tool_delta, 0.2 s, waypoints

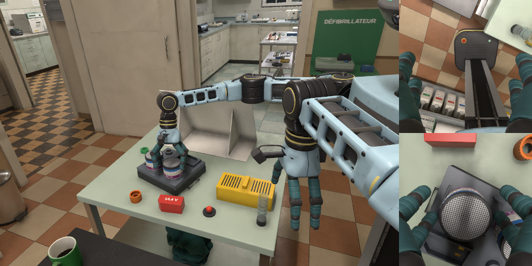R -132 524 759, -3 97 -24, -98 1 18, 79, tips 19 -48 131, 19 48 131, -19 45 132, -19 -45 131. L 175 384 410, 0 100 0, -3 0 100, 112, tips 19 66 131, 19 -66 131, -19 -66 131, -19 66 131. Base. Camera 632, -2 47 88, 100 5 0

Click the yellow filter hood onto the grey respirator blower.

R503495485499501500501t500500500i500500500m500502499r500498499 L500500500500500500500 B500500500
